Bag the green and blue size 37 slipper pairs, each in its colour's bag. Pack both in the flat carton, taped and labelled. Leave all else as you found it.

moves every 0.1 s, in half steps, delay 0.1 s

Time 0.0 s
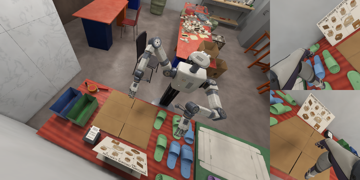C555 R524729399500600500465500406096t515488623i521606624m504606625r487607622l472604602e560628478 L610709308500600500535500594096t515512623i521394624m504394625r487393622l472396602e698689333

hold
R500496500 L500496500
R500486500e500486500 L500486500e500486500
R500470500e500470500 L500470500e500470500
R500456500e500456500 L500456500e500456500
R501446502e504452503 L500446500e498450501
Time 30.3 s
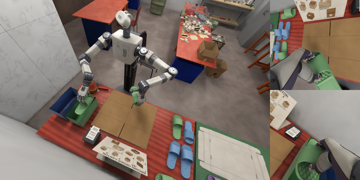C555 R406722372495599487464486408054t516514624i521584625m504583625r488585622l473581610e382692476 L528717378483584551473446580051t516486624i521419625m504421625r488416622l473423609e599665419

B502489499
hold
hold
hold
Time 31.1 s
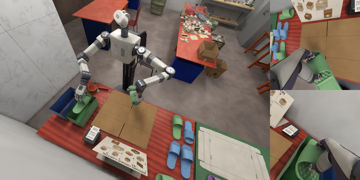C555 R402722373495599487464486408054t516514624i521584625m504583625r488585622l473581610e380692477 L524717379482584551473446580051t516486624i521419625m504421625r488416622l473423609e596665419

hold
hold
R496544500t500517498i500490500m500497500r500495499
R488588499500498500500t501523496i500487499m500496499r500494499 Lt499492499i501506499r499502500
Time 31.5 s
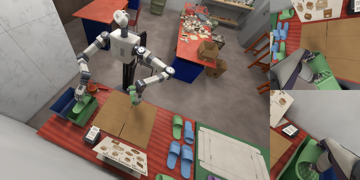C555 R402722373495599487464486408053t516515624i521584625m504583625r488585622l473581610e380693478 L524717379483584551473446580051t516486624i521419625m504421625r488416622l473423609e596665419

R488622499m500496499
R495616498t500522496i500486499m500497499r500494500l500498500
R502616499t500518497i500490500m500499500r500495500e523542511
R503612501498500501500t499513498i500492500m500501500r500498500e524538508 Lt500494499i500505500
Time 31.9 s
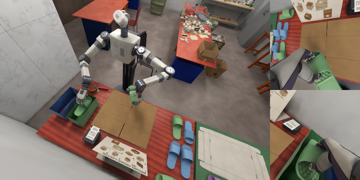C555 R401747373495599488465487407048t516517624i521582625m504578624r487584621l472580610e384702481 L524717379483584551473446580050t515485624i522419625m504421625r487415622l473423609e596665419

R500600500t499510499i500494500m500502501e525532505 Lt500494500
R501584502t499508499i500495500m500503500r500499500e524528504 Li500504500m500499500
R500568500t499506499i500496500r500497500 Li500505500
R500552500m500502500
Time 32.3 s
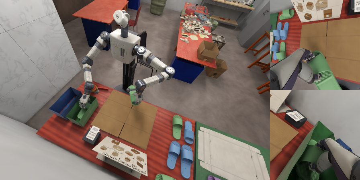C555 R401763373495599487465486407050t516516624i521583625m504580625r487585621l472580610e389708481 L524717379483584551473446580051t515486624i522419625m504421625r487415622l473423609e596665419

R500530500r500496500 Lt500492499i500506500
Rm500500501r500497500 Lt501491499m500501500
Rt500502500i500499500m500499500r500499500 Li500507500r500503500
Rt500499500i500501500m500500499r500502500l500501500
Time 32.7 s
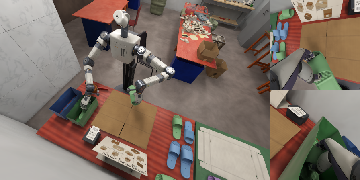C555 R401769373495599487465486407052t515515624i521582625m504582625r487584622l472579610e390709481 L524717379483584551473446580050t515485624i522419625m504421625r487415622l473423609e596665419

Rt500497500i500503500m500503499r500504500l500504500
Rt500496500i500505500m500506500r500506500l500506500
Rt500481500i500517500m500517501r500514500l500517496 Lt500493500i500505500
Rt501475498i500520499m500520500r500516500l500520493 Lt500494500
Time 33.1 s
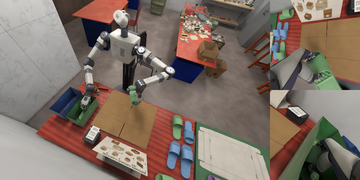C555 R401768373495599487465486407060t515511624i521587625m504585625r487589622l472585610e390709481 L524717379483584551473446580050t515485624i522419625m504421625r487415622l473423609e596665419

Rt500476497i500514499m500518500l500517493 Li500506500
Rt500489498i500506499m500510500r500508500
Ri500502500r500505500 Lt500492499
Rt500501501
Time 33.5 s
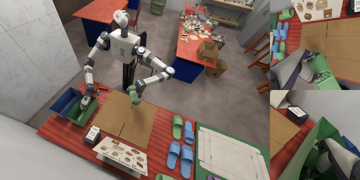C555 R401768373495599487465486407096t515486622i521605624m504606625r487605622l472604602e390709481 L524717379483584551473446580051t515486624i521419626m504421625r487416622l473423609e596665419

hold
hold
hold
hold
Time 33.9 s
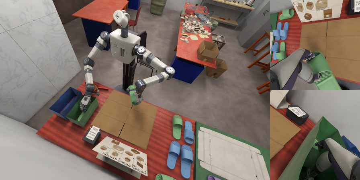C555 R401768373495599487465486407096t515487623i521604625m504606625r487607622l472604602e390709481 L524717379483584551473446580050t515485624i522419626m504421625r487416622l473423609e596665419

hold
R501496502 L504500496
R501476502 L534500474
R500452504 L566500449t500494500
R501428502 L588498434
R503416501 L590500433
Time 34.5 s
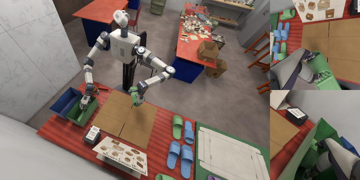C555 R401762373495599487465486407096t515487623i521604625m504606625r487607622l472604602e387707482 L532717373483584552473446579051t515485624i521419626m504421625r487416622l473423609e599663422

R499404498e472462494 L587500432
R497396499e469456491 L587500432t500492499
R495392503e470454493 L585500433
R493392512 L588500434
